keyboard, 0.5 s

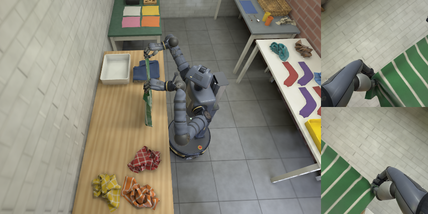R -106 876 976, -62 77 -16, -74 -64 -20, 0, tips 16 47 122, 19 56 126, 4 51 125, -13 48 121, -28 49 109. L -93 877 691, -64 76 10, 75 65 -13, 0, tips 13 -45 124, 24 -51 126, 3 -52 127, -13 -47 122, -28 -49 109. Base. Camera 1423, -1 85 53, 100 1 0

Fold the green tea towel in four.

R> a27 f13 s2 j1 L> a28 f19
